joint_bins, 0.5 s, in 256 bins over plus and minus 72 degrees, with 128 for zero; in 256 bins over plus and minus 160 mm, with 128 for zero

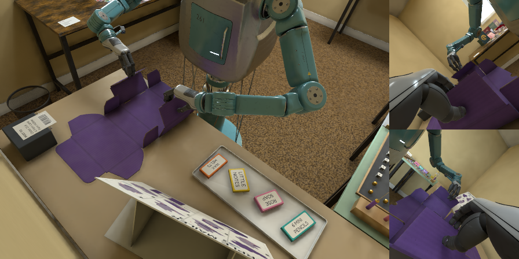R joints 29 48 -30 107 103 -57 -58, 430 -142 124, 9 44 -89, 16 88 45, 28, tips 16 26 124, 21 69 126, 4 70 125. L joints 37 48 -41 107 104 -52 -55, 431 112 124, 6 -44 -89, -15 88 -45, 28, tips 16 -26 125, 21 -69 125, 4 -69 125. Torso joints 311. Base. Camera 924 574 790, -52 -39 -76, -66 74 8

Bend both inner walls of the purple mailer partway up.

120 140 140 116 148 118 106 77 127 127 128 128 128 128 128 128 128 118 140 142 119 149 116 106 79 127 129 127 128 127 128 128 127 128 129 128 128 128
